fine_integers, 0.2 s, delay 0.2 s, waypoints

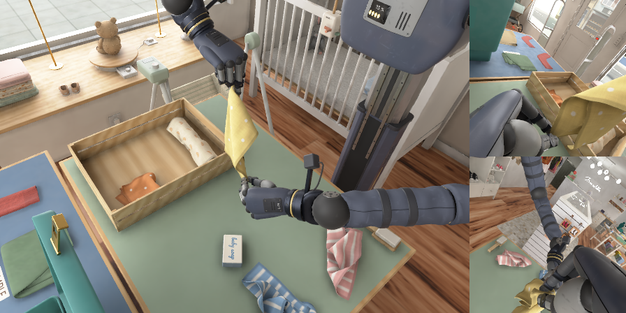R 460 -131 1178, -8 21 -97, -13 97 22, 0, tips 13 38 125, 17 51 125, 6 45 63, -10 43 56, -22 42 51. L 509 -20 996, -34 -82 -46, -93 36 5, 0, tips 14 -40 125, 16 -53 126, 6 -45 63, -10 -43 56, -22 -41 51. Base. Camera 871 329 1604, -46 -51 -72, -76 65 3
45979,-13104,117766,2053,-30524,-3324,0,1341,3761,12491,1669,5061,12537,626,4492,6276,-998,4298,5591,-2170,4177,5097,50939,-1967,99643,12257,-17308,6858,0,1427,-4037,12538,1633,-5277,12597,631,-4480,6293,-1041,-4254,5603,-2187,-4149,5105,0,0,0

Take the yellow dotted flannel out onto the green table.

46075,-14735,117393,-109,-30391,-3430,0,1706,5755,11782,2044,3225,11782,627,4465,6336,-1010,4324,5570,-2102,4095,5168,51019,372,102430,13267,-19632,5765,90,1690,-6127,11660,2074,-3115,11643,632,-4459,6266,-1063,-4286,5582,-2128,-4072,5132,-61,-1,12
